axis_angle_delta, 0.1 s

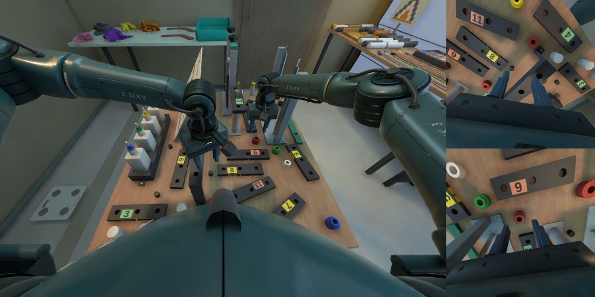R 601 -151 85, 0 1 -100, -4 100 1, 46. L 373 47 170, 1 1 -100, -51 86 0, 46. Base. Head 0 50. Camera 107 0 547, 64 0 -77, 0 -100 0

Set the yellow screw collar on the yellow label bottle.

right position: 0.1 -0.1 -2.0; rotation: -0.21 -0.98 -0.03 0.4
left position: -3.6 -4.0 -0.2; rotation: -0.07 0.07 -0.99 4.5
base: 0.0 0.0 0.0
head: 0.0 -0.1
